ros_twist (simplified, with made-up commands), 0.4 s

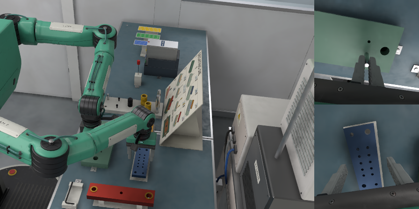R 692 -87 60, 1 -1 -100, -100 -1 -1, 77. L 495 -59 67, 1 1 -100, 0 -100 -1, 8. Base. Camera 766 -979 1070, -2 77 -63, 99 9 7

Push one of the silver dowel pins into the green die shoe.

right_twist: {linear: {x: 0.000, y: 0.000, z: 0.000}, angular: {x: 0.00, y: 0.00, z: 0.00}}
right_gripper: {position: 0.077}
left_twist: {linear: {x: 0.000, y: 0.000, z: 0.000}, angular: {x: 0.01, y: -0.02, z: 0.00}}
left_gripper: {position: 0.019}
cmd_vel: {linear: {x: 0.000, y: 0.000}, angular: {z: 0.000}}
